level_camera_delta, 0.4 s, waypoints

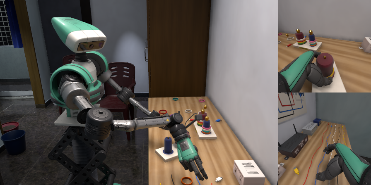R 229 599 750, 49 87 -6, -12 0 -99, 77, tips 15 0 125, 24 93 126, 6 93 125, -10 40 66, -21 39 60. L 225 693 1103, 37 82 -44, -82 6 -57, 59, tips 16 -11 125, 24 -82 126, 6 -88 125, -10 -43 57, -22 -42 52. Base. Camera 742, -1 33 94, 100 4 0

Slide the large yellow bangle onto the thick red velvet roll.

R500500500500500500492t500502500i500497500m500495500r500500500l500500500 L500500500500500500508t500505500i500495500m500494500r500500501l500500500 B500500500
